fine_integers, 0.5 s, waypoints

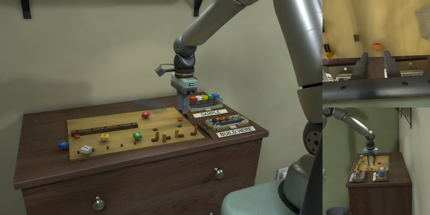R 519 121 57, 0 0 -100, 100 2 0, 29. Base. Camera -296 517 433, 86 -33 -38, -35 -94 2
51892,12076,5669,21973,22437,-88,2941,0,0,0

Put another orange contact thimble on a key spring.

52239,12595,5569,21969,22439,30,2941,-1,5,0
